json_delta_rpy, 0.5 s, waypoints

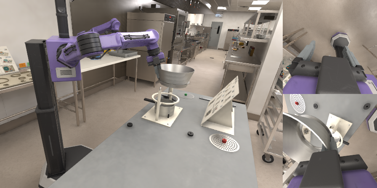R 543 -418 310, 30 -12 -95, -89 32 -32, 7. L 465 359 359, 0 0 -100, 0 -100 0, 94. Base. Camera 101 -1220 567, 36 85 -38, 93 -36 6

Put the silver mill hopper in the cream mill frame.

{"right": {"position": {"x": 26.0, "y": 106.2, "z": -48.9}, "rotation": {"roll": 0.3, "pitch": -0.8, "yaw": 0.4}, "grip": 0.01}, "left": {"position": {"x": -0.5, "y": 0.8, "z": -0.1}, "rotation": {"roll": -0.1, "pitch": 0.0, "yaw": 0.0}}}
